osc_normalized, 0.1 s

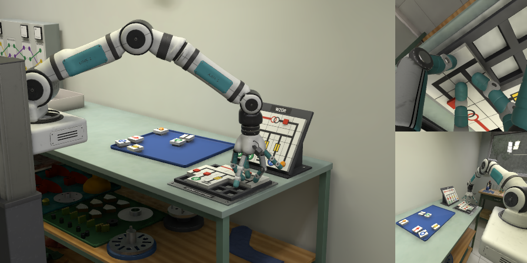R 526 -485 904, 0 0 -100, -1 100 0, 29, tips 0 -23 146, 113 -37 129, 14 18 146, -13 18 146, -113 -37 129. Base. Camera -882 -1652 1574, 68 68 -27, 70 -71 -1

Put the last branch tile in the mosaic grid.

[0.006, 0.057, 0.102, 0.000, 0.000, 0.000, 0.25, 0.000, -0.015, 0.000, 0.000, 0.000, 0.000, 0.010, 0.011, 0.001, -0.010, 0.015, 0.000, 0.000, 0.000, 0.000, 0.000, 0.000, 0.000]
